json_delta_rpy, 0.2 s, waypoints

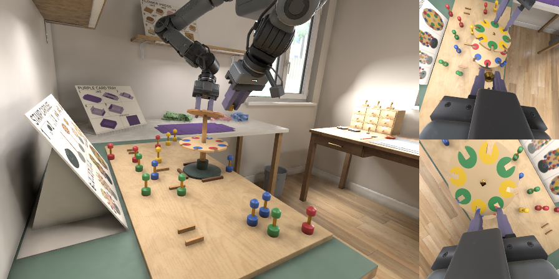R 236 -60 212, 26 36 -90, 92 -38 12, 34. L 262 146 277, -1 -64 -77, -100 1 1, 22. Base. Camera 631 659 335, -50 -83 -25, -87 50 6

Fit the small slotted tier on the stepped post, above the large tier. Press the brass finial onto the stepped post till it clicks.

{"right": {"position": {"x": 0.6, "y": 0.5, "z": 2.3}, "rotation": {"roll": -2.6, "pitch": 3.0, "yaw": -0.1}, "grip": 0.00}, "left": {"position": {"x": 0.5, "y": 0.3, "z": 0.0}, "rotation": {"roll": 0.3, "pitch": 0.1, "yaw": 0.7}, "grip": 0.00}, "base": {"forward": 0.0, "left": 0.6, "turn_left": 0.0}}
